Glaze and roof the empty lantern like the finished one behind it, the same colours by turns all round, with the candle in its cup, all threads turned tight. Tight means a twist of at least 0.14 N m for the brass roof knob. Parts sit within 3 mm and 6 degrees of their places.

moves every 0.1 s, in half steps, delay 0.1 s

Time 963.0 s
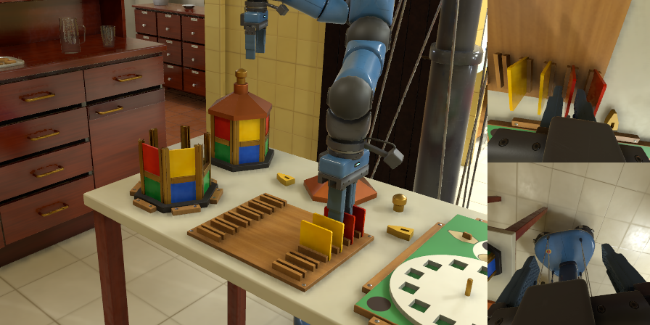C522 R510584671500600500532500595094e586549669 L545622475500600500566500575020e568550551

L500498500500500500480
hold
hold
hold
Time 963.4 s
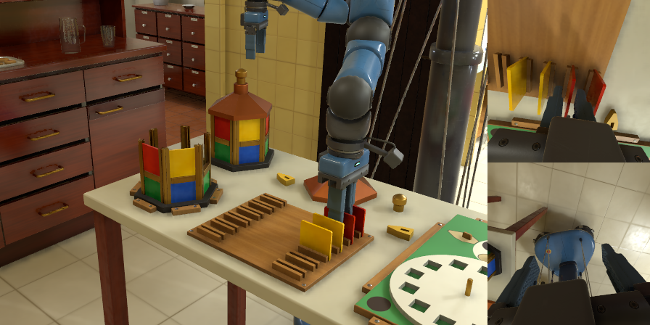C522 R510584671500600500532500595094e586549669 L545621475500600500566500575009e568550551

hold
hold
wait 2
L500496500
L500476500
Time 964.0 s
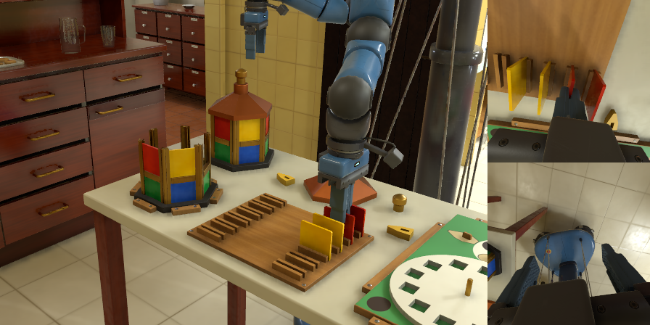C522 R510584671500600500532500595094e586549669 L545621476500600500566500575003e568550551

L496454504
L482434515500496500500
L463426529502492500500
L443436542502486500500
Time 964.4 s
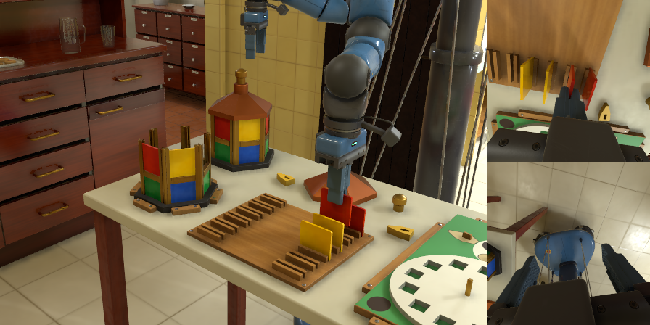C522 R510584671500600500532500595094e586549669 L541608479500600500564500577003e568551554

L430452556500482500500
L424464562500478500500
L420468562502474500500
L420470562502470500500
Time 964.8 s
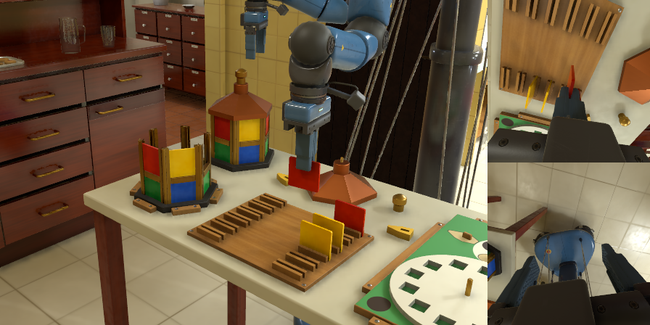C522 R510584671500600500532500595094e586549669 L525599492501600500551500586003e568551558

L420470562500470502500
L420470562500468502500
L420468562502466502500
L420468562502466500500
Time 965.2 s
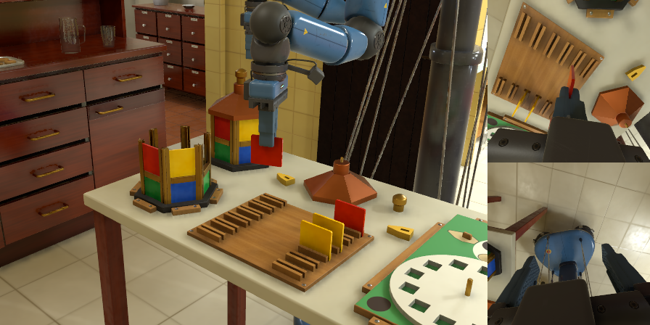C522 R510584671500600500532500595094e586549669 L510593503501600499532500595003e566551559

L420470562502466500500
L418476562500466502500
L416480562500466502500
L416486564502466500500
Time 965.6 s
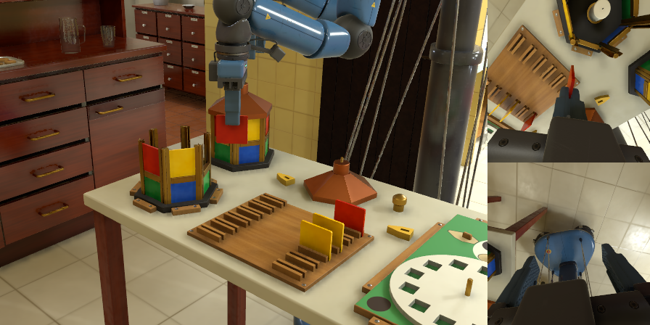C522 R510584671500600500532500595094e586549669 L490587519500600499504501600003e557550557

L416492564502468500500
L418498564500470502500
L418498564500472502500
L420498562502476502500
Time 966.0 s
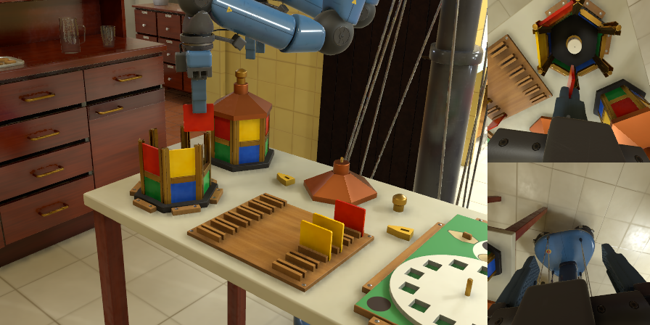C522 R510584671500600500532500595094e586549669 L473586533501600500480501598003e546547557

L424498558502480500500
L443498544500486500500
L461498529500492502500
L482498515
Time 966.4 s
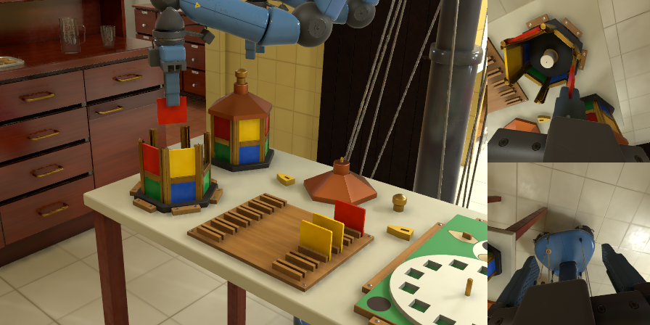C522 R510584671500600500532500595094e586549669 L459586543501600500469500595003e536543559

hold
hold
L502500498
hold
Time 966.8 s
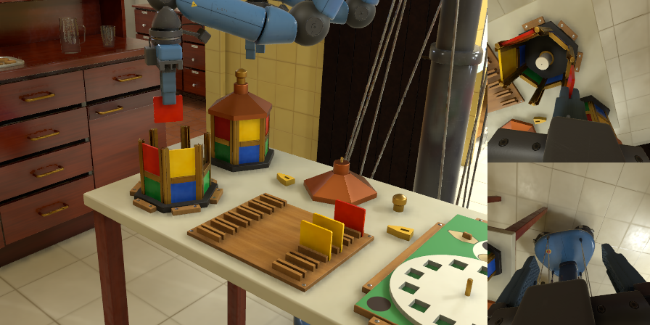C522 R510584671500600500532500595094e586549669 L459586543500600500469500595003e536543559

hold
L500510500
L502518500500498500500
L502520500
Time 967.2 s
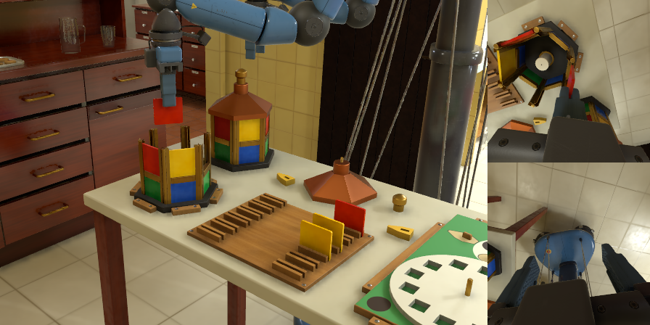C522 R510584671500600500532500595094e586549669 L459588543500600500469500595003e536544559

L502520498
L502532500
L502548500
L500556500
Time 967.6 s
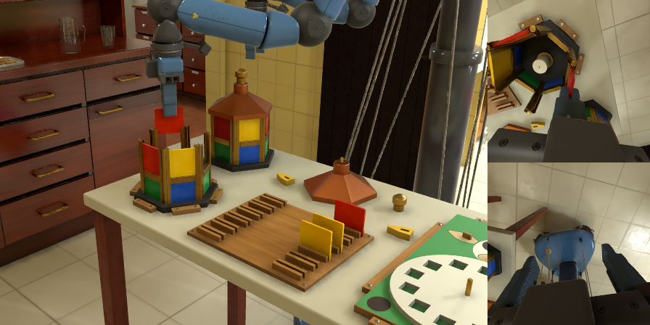C522 R510584671500600500532500595094e586549669 L459595543500600500469500595003e537544559

L500556500
L500544500
L502526500
L502510500
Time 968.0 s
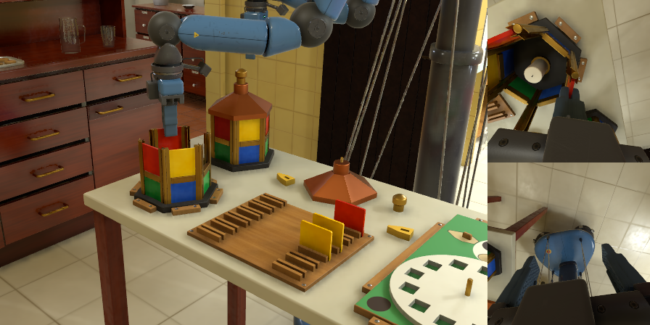C522 R510584671500600500532500595094e586549669 L459605543500600500469500595003e537544559

hold
hold
L500502500500500500517
hold
hold
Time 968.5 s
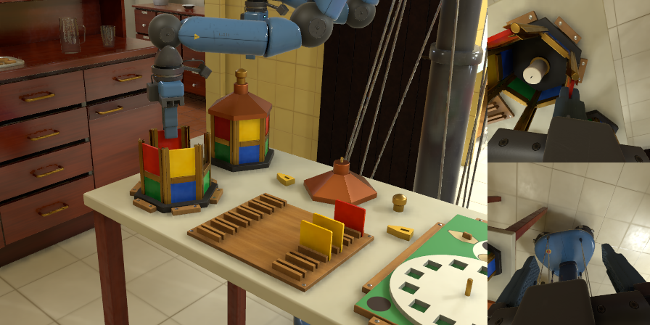C522 R510584671500600500532500595094e586549669 L459605543500600500469500595004e537544559

hold
hold
hold
L502486500
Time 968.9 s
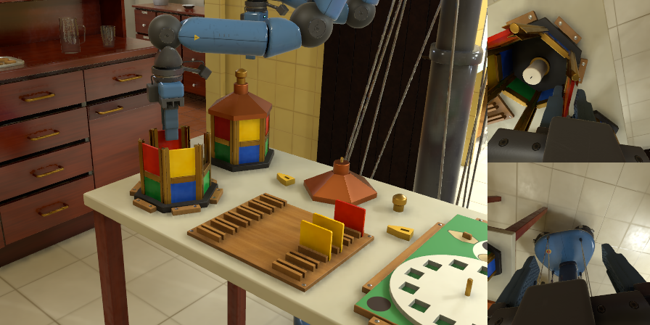C522 R510584671500600500532500595094e586549669 L459606543500600500469500595020e537544559

L502464500
L506444492500502500500
L521432479500504500500
L541446461500510500500
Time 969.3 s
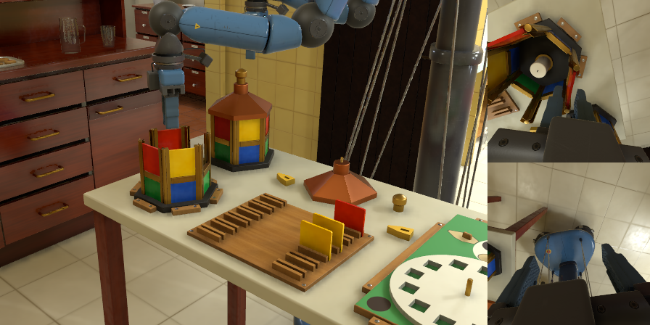C522 R510584671500600500532500595094e586549669 L461595541500600500470500595020e539545558

L564478444500518500500
L576504430500522498500
L580516426500526498500
L578520428500530500500
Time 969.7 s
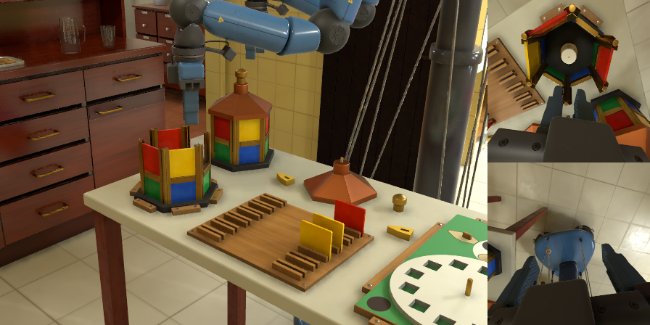C522 R510584671500600500532500595094e586549669 L476593527500600500486500599020e549548557

L578522428498532500500
L576524430498532500500
L576524430500534498500
L578524428500536498500
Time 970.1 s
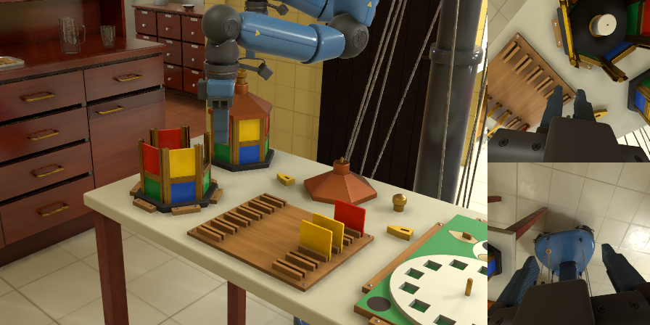C522 R510584671500600500532500595094e586549669 L493598512500600501511499599020e558550556

L578526428498536500500
L576526430498536500500
L576526430498534498500
L578526430498534498500
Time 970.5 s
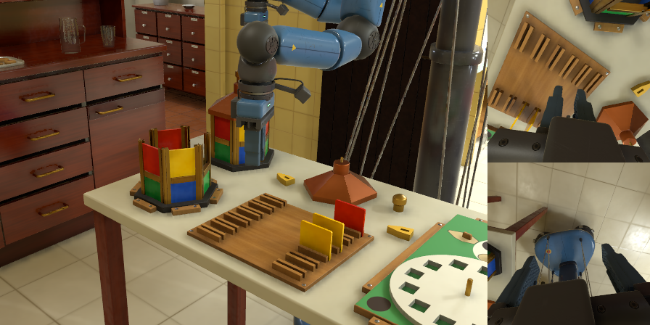C522 R510584671500600500532500595094e586549669 L510604496500600500537500593020e563550555

L576526428498532500500
L576526428500530500500
L576526428500528500500
L572526432498524498500
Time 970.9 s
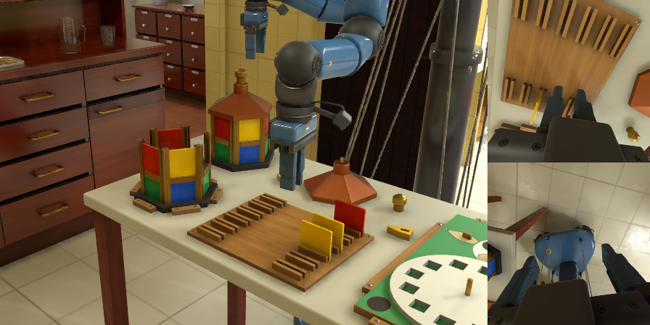C522 R510584671500600500532500595094e586549669 L527610481500600501557500582020e565550551

L566524436498520498500
L553524450498514500500
L533526469498508500500
L516532486
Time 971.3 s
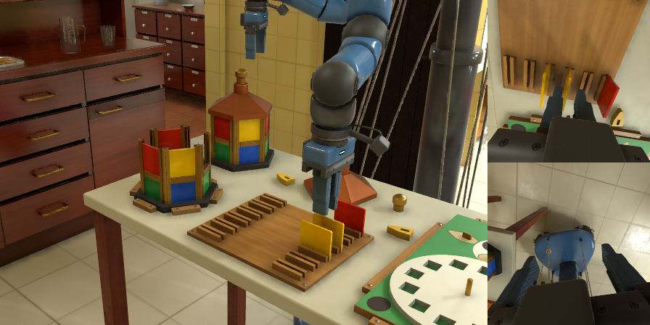C522 R510584671500600500532500595094e586549669 L539616470500600500566500575020e565549545

L504536494
L500530498
hold
L500502500500500500500
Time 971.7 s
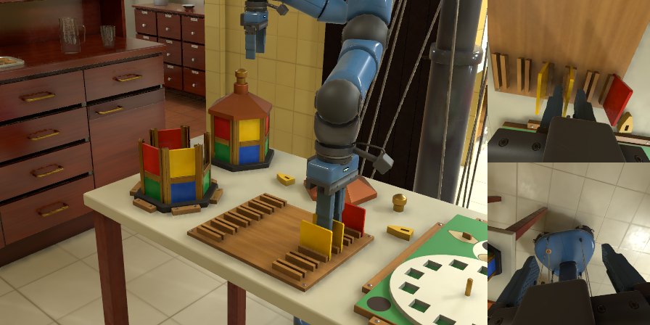C522 R510584671500600500532500595094e586549669 L539622469500600500566500575020e565548543

hold
hold
L500498500500500500480
hold
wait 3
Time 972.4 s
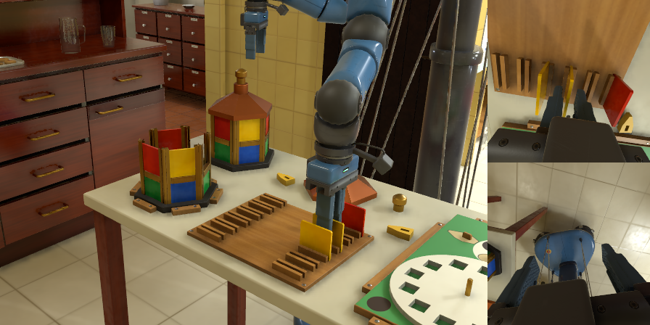C522 R510584671500600500532500595094e586549669 L539622469500600500566500575011e565548543

hold
hold
hold
L502488502
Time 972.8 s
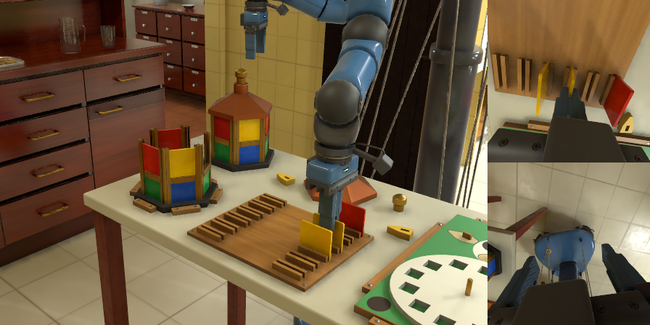C522 R510584671500600500532500595094e586549669 L539622469500600500566500575003e565548543

L502466502
L494444508
L481426521
L465424539
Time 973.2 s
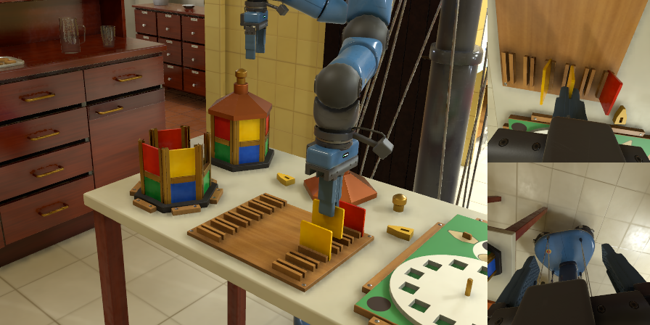C522 R510584671500600500532500595094e586549669 L537610471500600500566500575003e565549546

L448440557
L436458568
L432468572
L432472574
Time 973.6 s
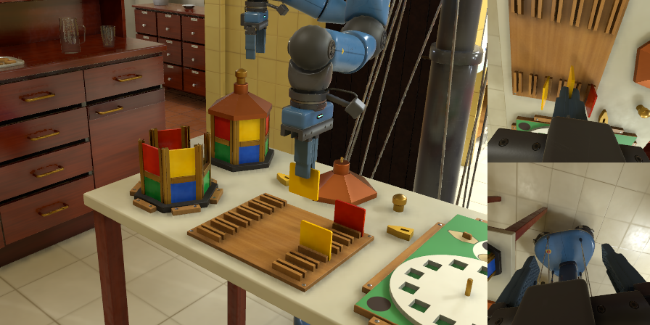C522 R510584671500600500532500595094e586549669 L525600485501600499566500575003e565550553

L434472574
L432472574
L432472574
L432472574502502502500
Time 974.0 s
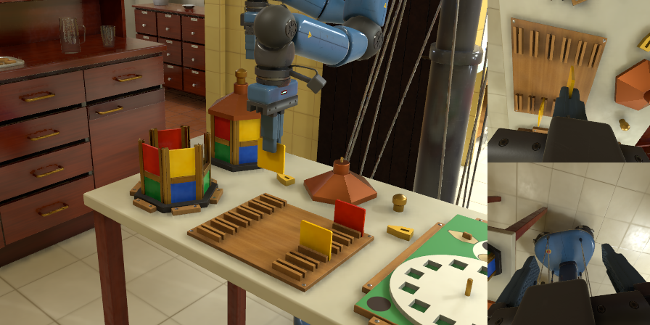C522 R510584671500600500532500595094e586549669 L512594499501600499566500575003e565551557

L432472574
L432472574
L430474574
L430480574
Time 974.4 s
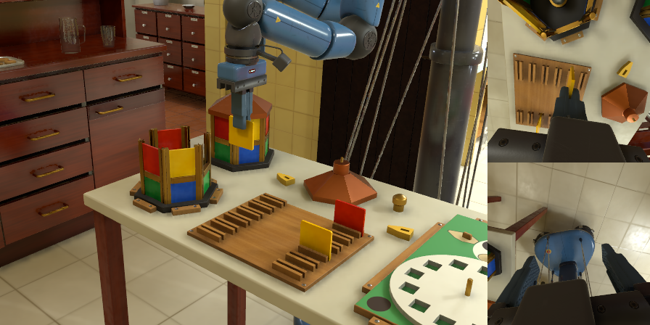C522 R510584671500600500532500595094e586549669 L496588517500600500567500575003e561550558

L428488576
L430494576
L434496572
L444498560
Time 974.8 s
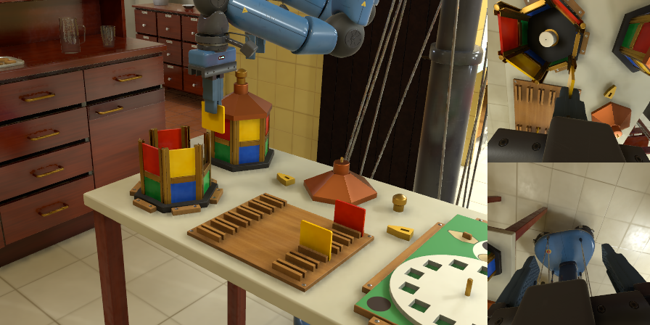C522 R510584671500600500532500595094e586549669 L481586533500600500567500575003e553549559

L459498543
L475498525
hold
hold
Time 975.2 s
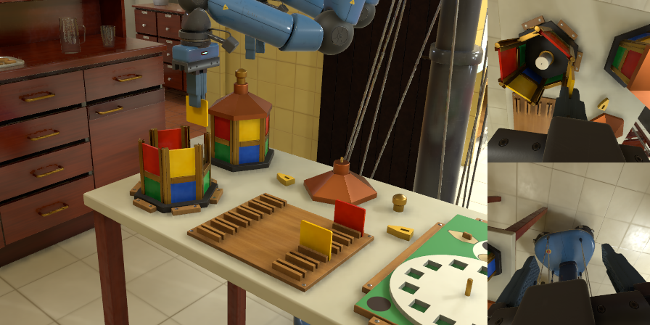C522 R510584671500600500532500595094e586549669 L475586540500600500567500575003e549548560

L500500500
hold
L500504500
L500514500
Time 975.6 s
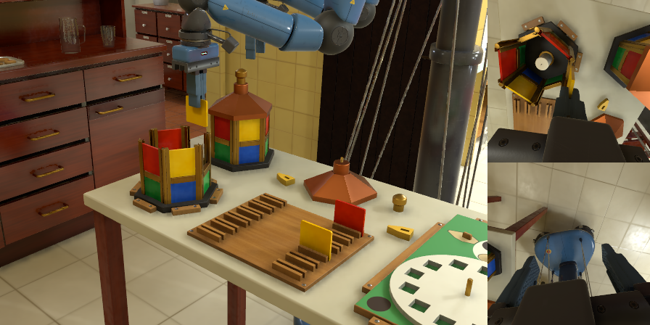C522 R510584671500600500532500595094e586549669 L475586540500600500567500575003e549548560

L502520500
L502518500
L500526498
L500540498
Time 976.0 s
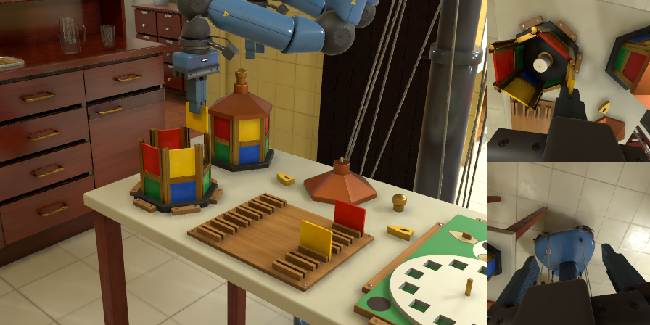C522 R510584671500600500532500595094e586549669 L475591540500600500567500575003e550549560

L502552500
L502558500
L500552500
L500536500
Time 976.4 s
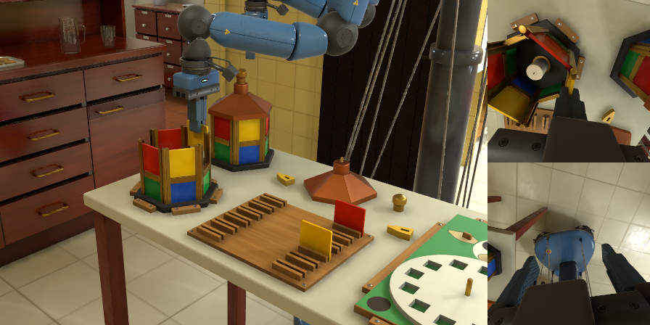C522 R510584671500600500532500595094e586549669 L475603540500600500567500575003e552549560

L502518500
L502506500
hold
hold
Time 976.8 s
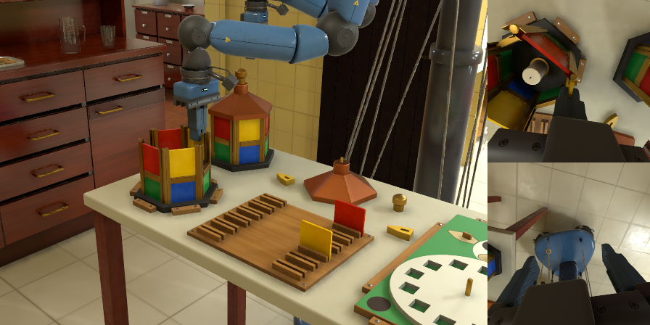C522 R510584671500600500532500595094e586549669 L475605540500600500567500575003e552549560

hold
L500502500500500498517
hold
hold
hold
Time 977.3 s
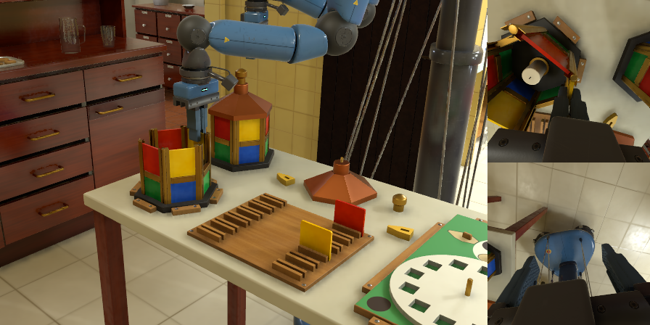C522 R510584671500600500532500595094e586549669 L475606540501600500567500575020e552549560

hold
hold
L500486500
L500462500
L508444494
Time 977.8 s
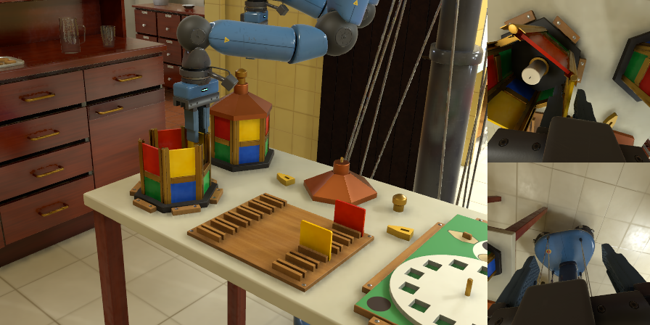C522 R510584671500600500532500595094e586549669 L475604540501600500567500575020e552549560

L523434483
L545450467
L567484452
L582512440
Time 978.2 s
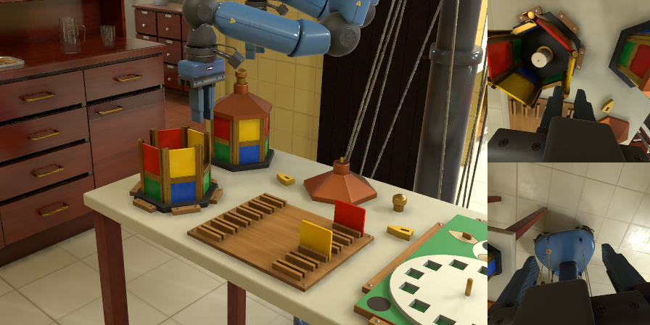C522 R510584671500600500532500595094e586549669 L480592536500600500567500574020e554549560

L586524438
L584526438
L584528438
L582528440
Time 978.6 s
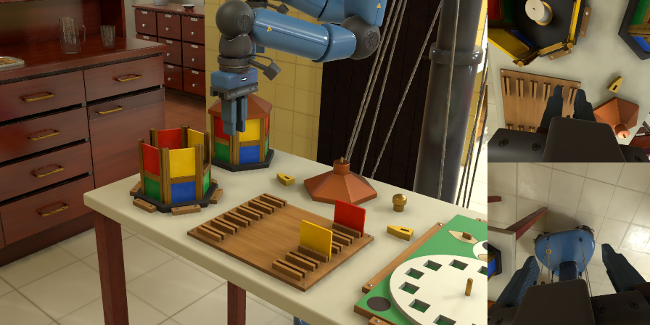C522 R510584671500600500532500595094e586549669 L500597521500600501567499575020e568551563

L584530440
L584528438
L584528436
L584528438
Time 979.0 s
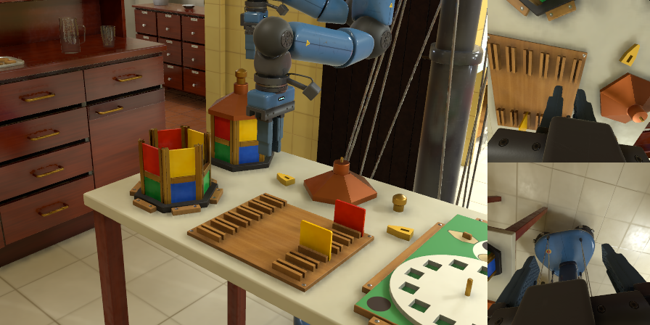C522 R510584671500600500532500595094e586549669 L518603508500600501567500575020e573552566

L584530438
L582528438
L582528436
L580528440
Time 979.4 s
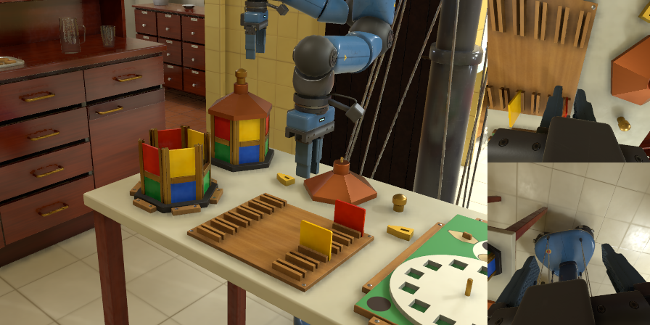C522 R510584671500600500532500595094e586549669 L536609494500600501567500575020e572552565

L574524446
L555522458
L533526473
L516530486
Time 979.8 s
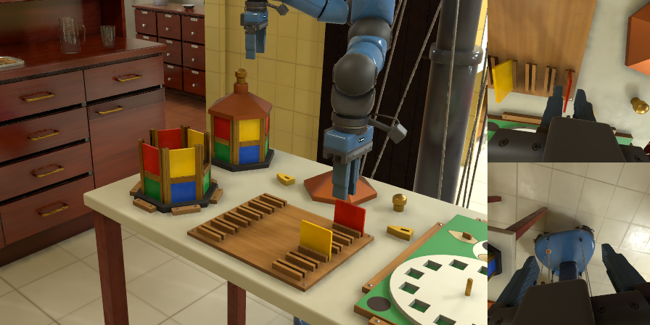C522 R510584671500600500532500595094e586549669 L550615484500600501567500575020e571551560

L506534494
L500530498
L500514500
hold
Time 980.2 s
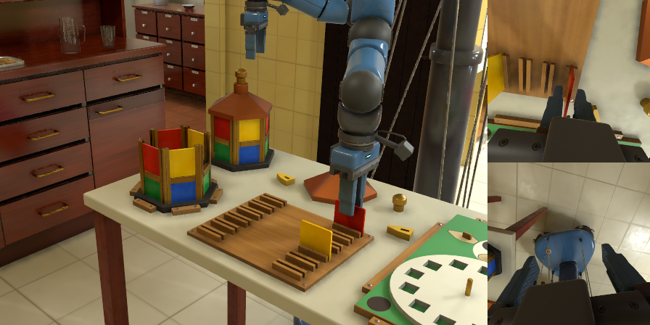C522 R510584671500600500532500595094e586549669 L552622483500600500567500575020e571551559

hold
L500502500
L498504500500500502480
L498504500
